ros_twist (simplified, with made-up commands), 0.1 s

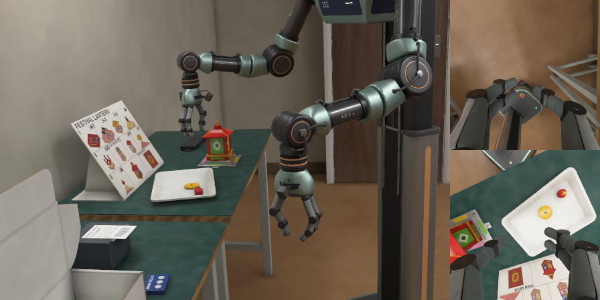R 503 -332 189, -1 0 -100, 73 68 -1, 63, tips 0 -41 146, 12 39 146, -12 40 146. L 461 395 94, 1 0 -100, 68 -74 0, 26, tips 0 22 146, 12 -20 146, -12 -20 146. Base. Camera 896 1383 583, -27 -93 -26, -95 30 -7

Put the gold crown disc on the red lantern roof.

right_twist: {linear: {x: 0.003, y: 0.007, z: 0.001}, angular: {x: 0.00, y: 0.00, z: 0.00}}
right_gripper: {position: 0.064}
right_thumb: {thumb_x: 0.000, thumb_y: 0.000, thumb_z: 0.000}
right_index: {index_x: 0.000, index_y: 0.000, index_z: 0.000}
right_middle: {middle_x: 0.000, middle_y: 0.000, middle_z: 0.000}
left_twist: {linear: {x: 0.003, y: 0.007, z: -0.005}, angular: {x: 0.00, y: 0.00, z: 0.00}}
left_gripper: {position: 0.026}
left_thumb: {thumb_x: 0.000, thumb_y: 0.000, thumb_z: 0.000}
left_index: {index_x: 0.000, index_y: 0.000, index_z: 0.000}
left_middle: {middle_x: 0.000, middle_y: 0.000, middle_z: 0.000}
cmd_vel: {linear: {x: 0.119, y: 0.225}, angular: {z: -0.20}}
